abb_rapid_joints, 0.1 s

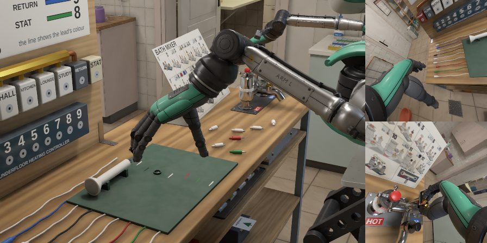R joints 99 80 -95 83 62 -55 29, 555 -574 162, 2 -21 -98, 94 -33 9, 22, tips 16 28 124, 24 64 125, 6 66 126, -10 41 56, -22 41 52. L joints 101 122 -70 130 82 -81 37, 312 494 273, 1 0 -100, -88 -47 -1, 96, tips 15 12 123, 21 -106 124, 4 -106 125, -13 -107 122, -28 -104 102. Torso joints 276. Base. Camera -101 1195 648, 45 -81 -36, -88 -48 0
T_ROB_R: MoveAbsJ [99.2,79.9,-94.5,83.2,62.0,-55.2,28.9], vmax, fine, tool0;
T_ROB_R: g_MoveTo 22.0;
T_ROB_R: Set_thumb [16.1,28.1,124.4];
T_ROB_R: Set_index [24.1,64.0,125.0];
T_ROB_R: Set_middle [6.4,66.2,126.0];
T_ROB_R: Set_ring [-9.9,41.4,56.1];
T_ROB_R: Set_little [-22.2,40.9,51.6];
T_ROB_L: MoveAbsJ [100.7,121.5,-69.6,129.9,81.9,-80.7,36.6], vmax, fine, tool0;
T_ROB_L: g_MoveTo 96.0;
T_ROB_L: Set_thumb [15.0,12.0,123.1];
T_ROB_L: Set_index [21.1,-105.7,124.2];
T_ROB_L: Set_middle [4.0,-106.2,125.3];
T_ROB_L: Set_ring [-12.5,-106.9,121.5];
T_ROB_L: Set_little [-28.1,-104.4,102.2];
Set_torso [275.7];
Set_base [0.0,0.0,0.0];

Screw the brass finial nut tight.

T_ROB_R: MoveAbsJ [97.1,81.9,-92.2,77.8,84.8,-46.8,-6.5], vmax, fine, tool0;
T_ROB_R: g_MoveTo 25.5;
T_ROB_R: Set_thumb [15.1,26.5,124.5];
T_ROB_R: Set_index [24.1,66.0,125.0];
T_ROB_R: Set_middle [6.4,68.2,126.0];
T_ROB_R: Set_ring [-10.0,41.5,55.8];
T_ROB_R: Set_little [-21.2,41.1,51.2];
T_ROB_L: MoveAbsJ [100.6,121.4,-69.6,129.8,81.8,-80.6,36.6], vmax, fine, tool0;
